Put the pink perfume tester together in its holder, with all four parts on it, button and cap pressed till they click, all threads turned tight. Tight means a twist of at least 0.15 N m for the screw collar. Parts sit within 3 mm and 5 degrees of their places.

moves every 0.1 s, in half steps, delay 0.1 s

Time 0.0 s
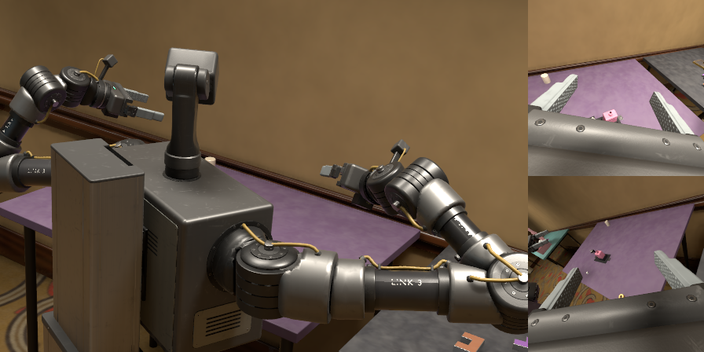C521 R557637609478532592594534511110e609634500 L444635705584529546545511411110e355666654

hold
B500500498
B500500492
B500500484
B500500475
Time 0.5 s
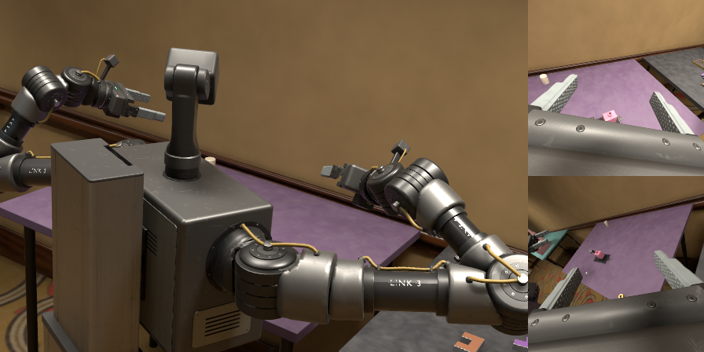C521 R558637606481533593594534508110e607634497 L448635705585529543542511410110e357666656

R502500499 B500500467
L503500500 B500500459
R500500497 B500500452
B500500445
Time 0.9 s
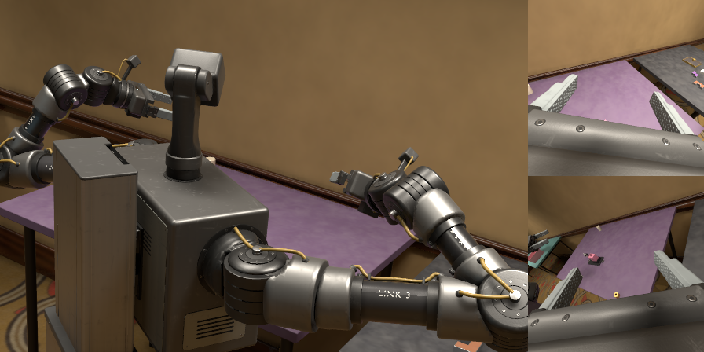C521 R563637594492533594594534496110e599634481 L467635706590529532530511405110e369666668

L502498499 B500500439
B500500433
R502500499 L502500499 B500500429
B500500425
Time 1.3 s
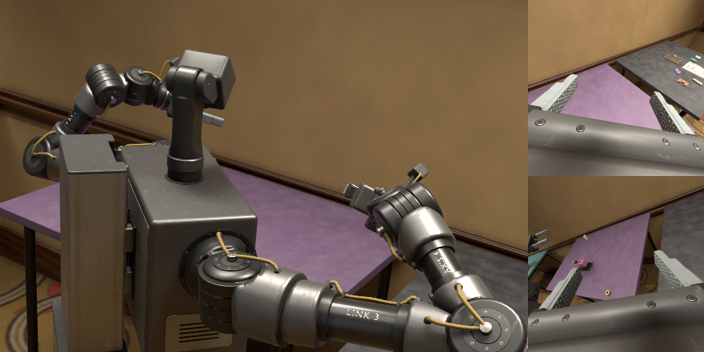C521 R568637574511533594591534478110e582634457 L496635703595529514511511401110e391665684

B500500420
B500500418
R499500498 B500500415
B500500414
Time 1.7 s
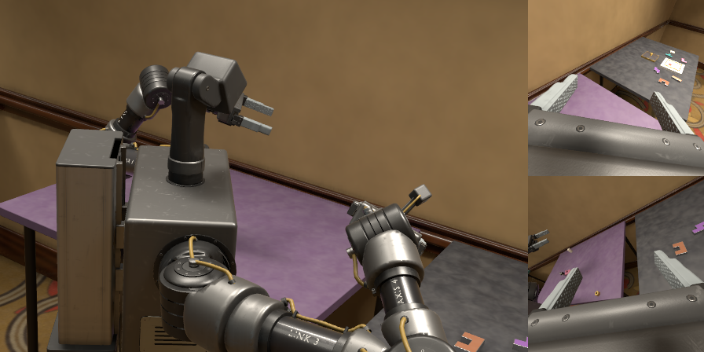C521 R569637552531533589585534459110e554634432 L526635693595529494490511401110e423665698

B500500414
B500500414
B500500416
B500500417
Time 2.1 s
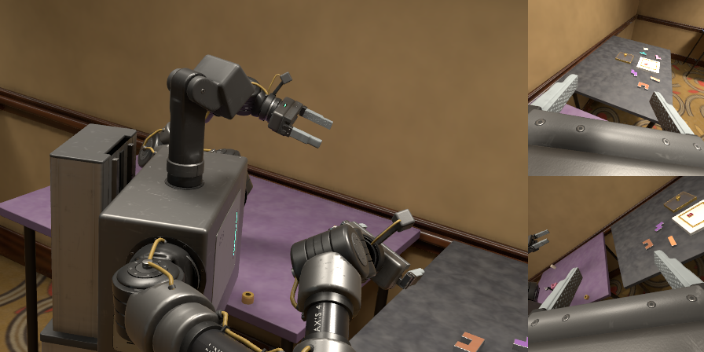C521 R563637523554532577570534437110e519634413 L561635671590529467463511408110e459665704

B500500421
B500500423
B500500427
B500500433
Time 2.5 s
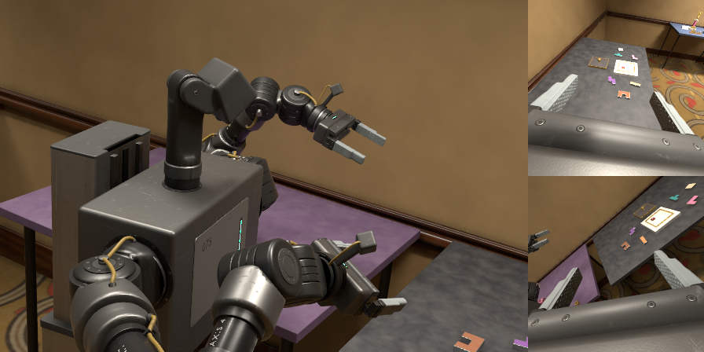C521 R554637504568532565556534424110e485634405 L580635650582529450446511417110e492665702

B500500439
B500500445
B500500451
R501500502 B500500459
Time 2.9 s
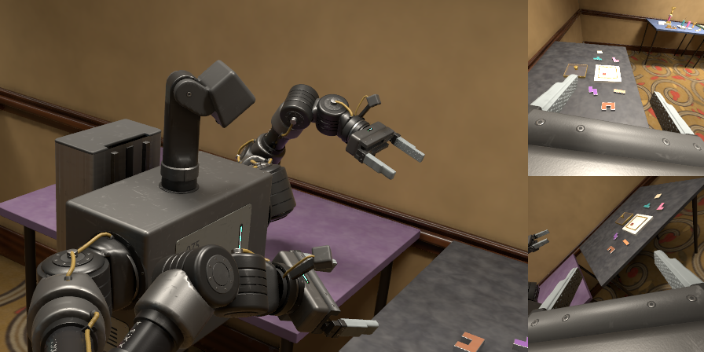C521 R543637490578532553543534416110e459634403 L594635629572529437433511427110e515665695

L498500501 B500500468
B500500475
L500500503 B500500483
R501498502 L500498503 B500500491
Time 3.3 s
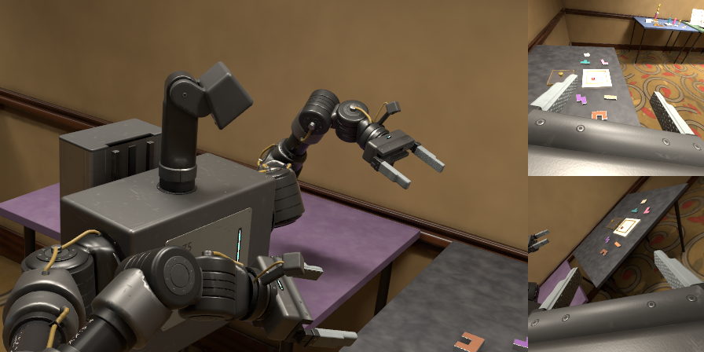C521 R538637484582532547536534413110e447634404 L599635619567529432427511433110e525666691

B498500497
L498500501 B492500500
B484500501
B476500501
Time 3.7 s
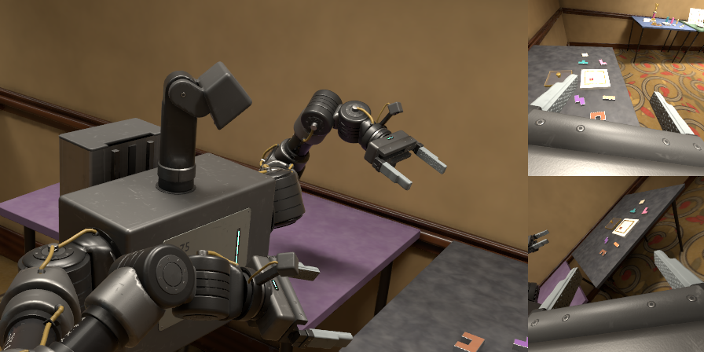C521 R535637487582533547536534413110e445634406 L596635621567530432427511433110e523666692

B469500500
B462500500
R498500501 B455500500
B448500500
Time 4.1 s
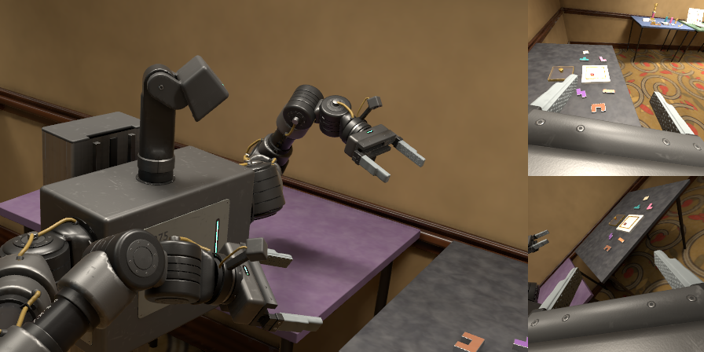C521 R522637498582533547536534413110e433634416 L583635632567530432427511433110e511666702

B443500500
B438500500
B433500500
B431500500
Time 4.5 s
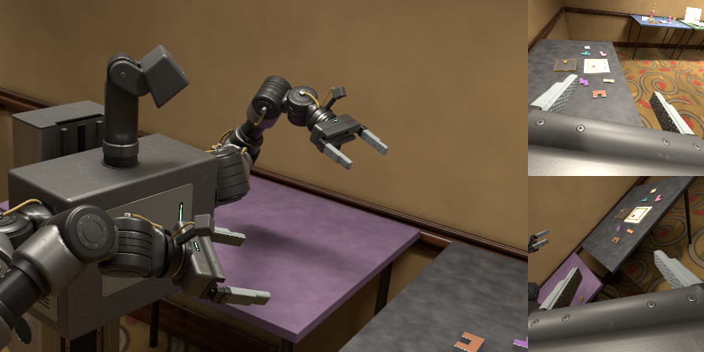C521 R504637513582533546536534413110e413634433 L565635647567529432427511433110e492666719

B428500500
B427500499
B426500499
B427500500
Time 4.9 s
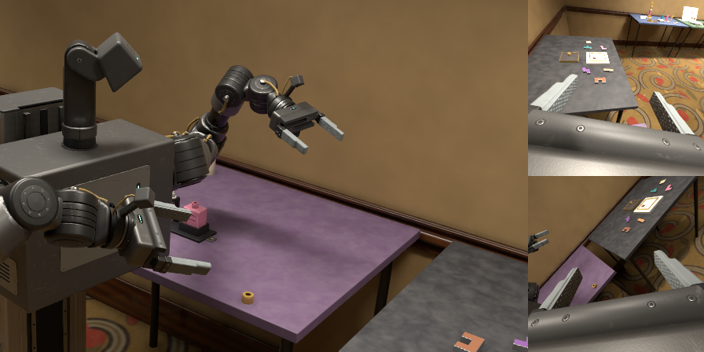C521 R480637532582532546536534413110e389634452 L541635667567529432427511433110e468666738

B427500500
B428500500
B432500500
B436500500
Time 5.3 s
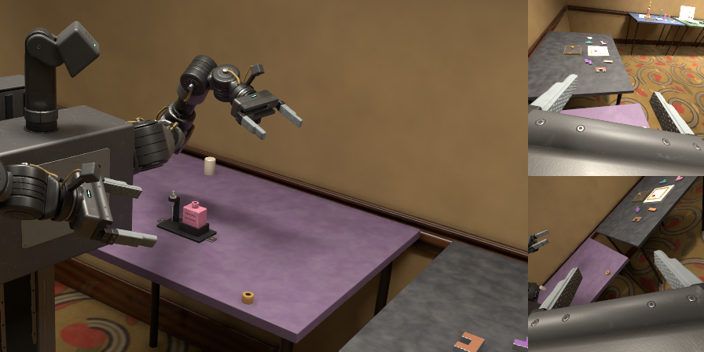C521 R454636554582532546536534413110e366634472 L516635688567529432427511433110e445666757

B440500500
B445500500
B452500500
B458500499
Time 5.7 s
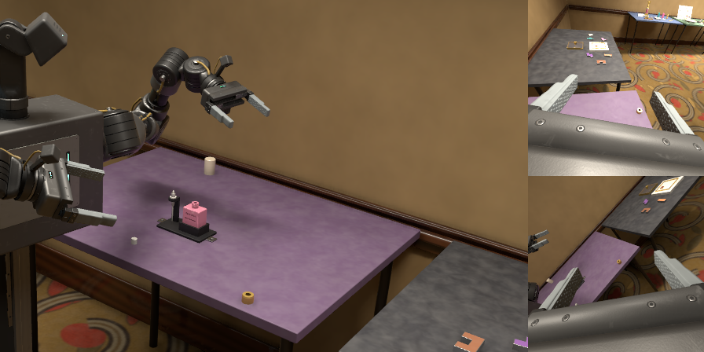C521 R439636567583532546536533413110e348634487 L500635701567529432427511433110e427666772

B465500499
B472500500
B480500500
B488500500
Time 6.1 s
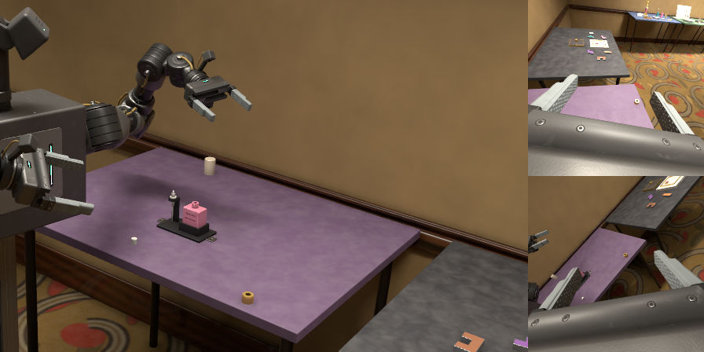C521 R429636575583532546536533413110e339634494 L491635709567529432427511433110e418666780

B496500501
B500500506
B501500514
B500500524
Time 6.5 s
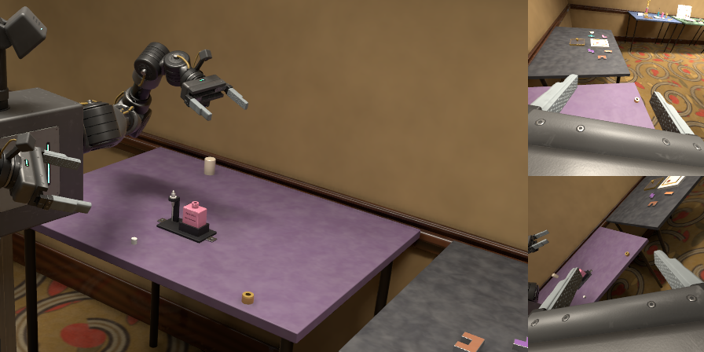C521 R431637576581532548538534414110e340634495 L489635712568529433428511431110e415666782

L498500504 B500500533
L498500504 B500500541
R501500502 L500500503 B500500549
B500500557
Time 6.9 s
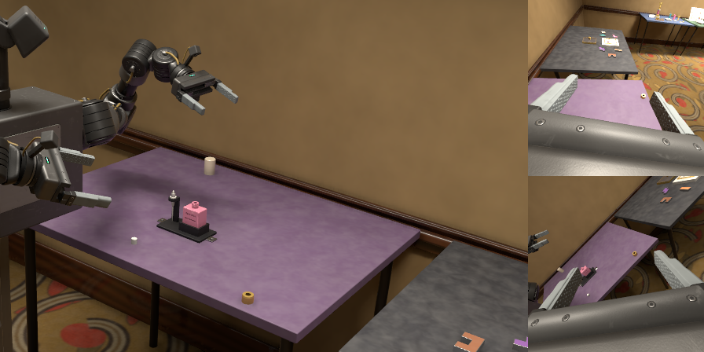C521 R438637585576532557547534418110e358634494 L481635727575529441436511424110e399666788

R501500502 B500500563
B500500569
L498500501 B500500574
L498500501 B500500578
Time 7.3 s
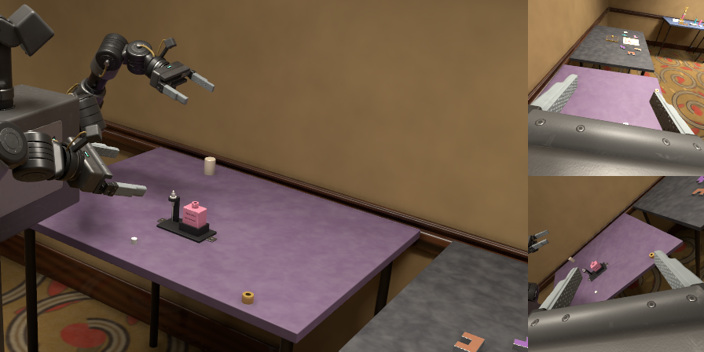C521 R451637605561533572564534431110e389634498 L461635753586529459455511411110e371666794

B500500581
B500500583
B500500585
B500500586
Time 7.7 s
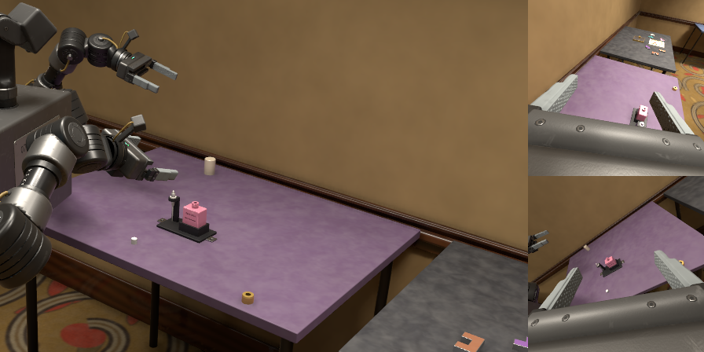C521 R459637630542533585579534449110e425634510 L432635776594529482478511403110e336666793

B500500584
B500500582
R500500500 B500500579
B500500576
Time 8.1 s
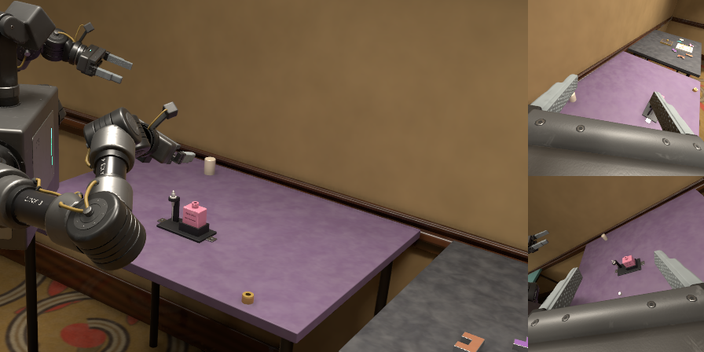C521 R461637655520533592589534469110e456634531 L401635790596529504501511401110e302666784

B500500572
B500500565
B500500559
B500500552
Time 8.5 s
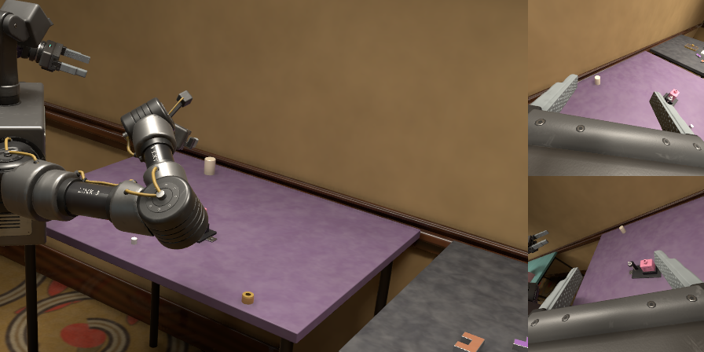C521 R458637672505533594593534484110e478634553 L376635796593529520518511402110e277666771

R500500497 B500500545
L502500499 B500500537
B500500528
B500500519
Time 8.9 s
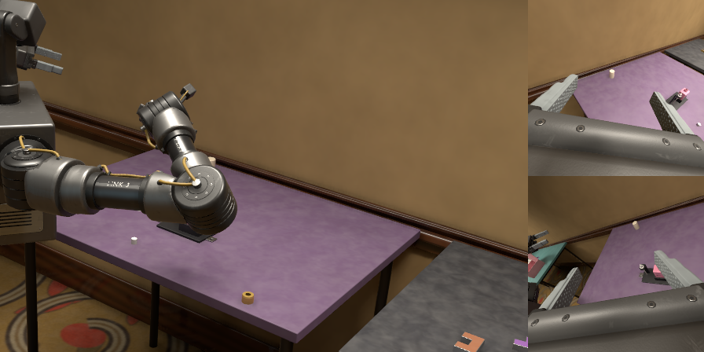C521 R455637684493533594594534495110e488634567 L359635797590529531529511405110e264666761

L503498500 B500500509
R500500497
L503500500
L502500499
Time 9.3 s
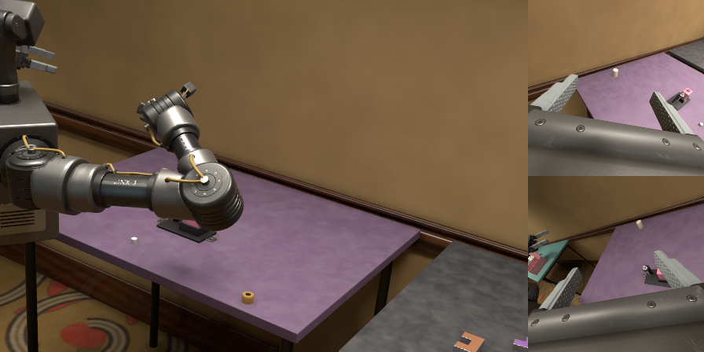C521 R454637685492533594594534496110e489634569 L358635797590529532530511405110e262666760

hold
hold
R503502498497500500460 L504500499500500500460
R515512486490500497460 L522502496496504501460
R532526473481498495460 L547504491491508502460
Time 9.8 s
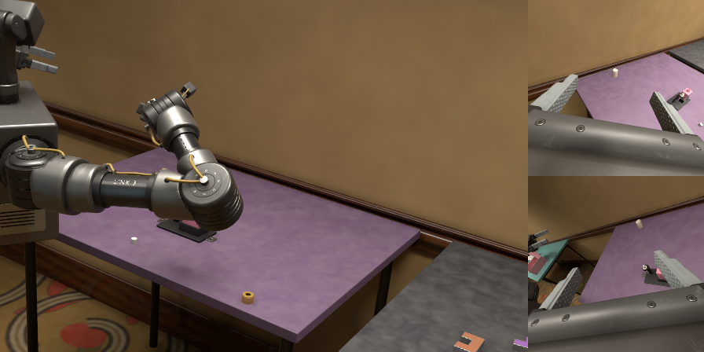C521 R456638683493536593594532495095e489634568 L360635797590530530529509405099e263665761

R555542454472498494460 L579508484487514503460
R573554440467498493471 L601510477482518504460
R584560432464498493500 L615514468481518508465
R586560428461496492500 L617514464479518509500
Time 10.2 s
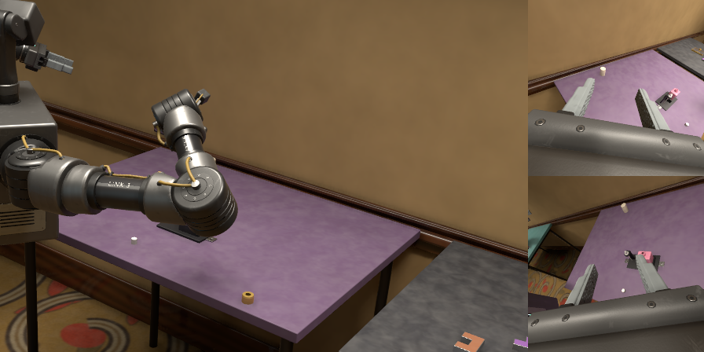C521 R470648672493556583596526490058e485634560 L380637792592536517518499402043e270658775

R586562428461496492500 L616518460480518510500e580446592
R583562430461496492500 L612520458481518512500e590446589
R583568430461496492500e495482497 L611524454483516514500e603450589
R581570431461496492500e493466498 L609526450484514515500
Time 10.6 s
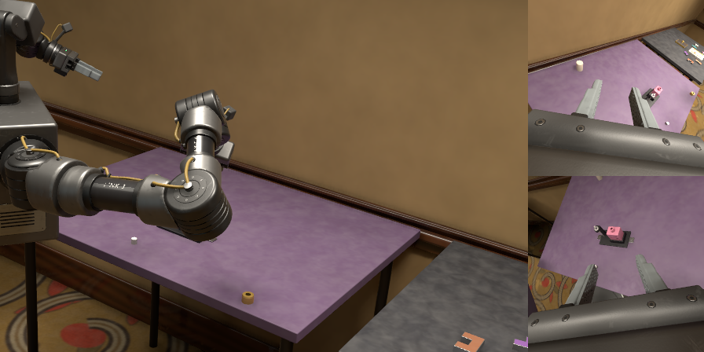C521 R484659661494573569597520488058e484633557 L398641785590543503509489401042e287647792

R578576431461496492500e492458499 L606530445485512517500
R575580434461496492500e493450508 L603532440486512518500
R569586439461494492500e498452517 L599534438490512520500
R564590442461494492500e502452529 L595536436490510520500
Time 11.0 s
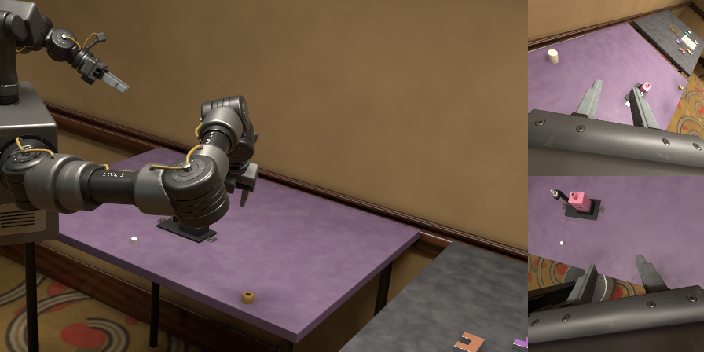C521 R500676647496589545599511488058e482624557 L421648773583555490502480402042e312638806

R556600446461494492500e508462539 L592542433492508522500
R549606452462496494500e517482550 L588546431493508523500
R539610459462496494500e523492561 L581548429497508525500
R530614467461494495500e527502570 L579554426498506527500
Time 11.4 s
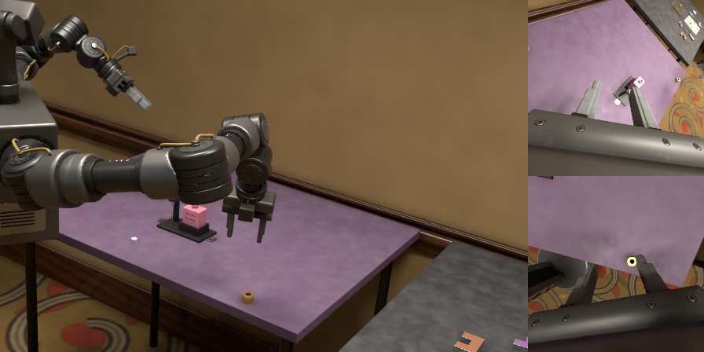C521 R509696638498598522599504489058e485620566 L438657760572567484500476403042e342631810

R520604477463494496500e528508577 L572558423501504527500e646454479
R510590484466496496500 L566564423503502526500e635444465
R504564492476496496500 L559566423507502525500e631438450
R501544494485498497500 L552572421511500527500e634444444
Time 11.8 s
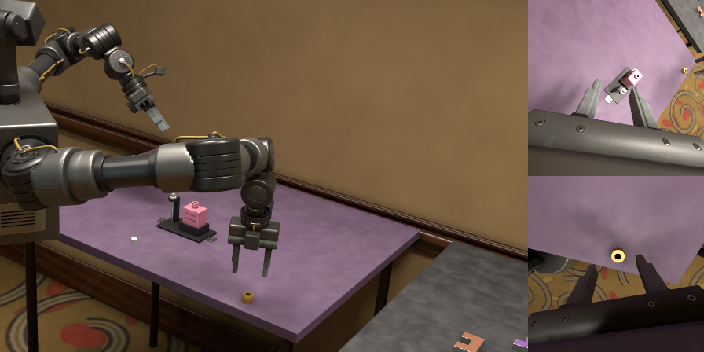C521 R511712635500600502600500492058e490622580 L451669745559579484503478402042e370622805

R499522496 L543578425515500526500e634446425
R499508498497500500500 L534584427520500525500e630446413
L522582440522498521500e616462414
L510572454521498517500e595470418
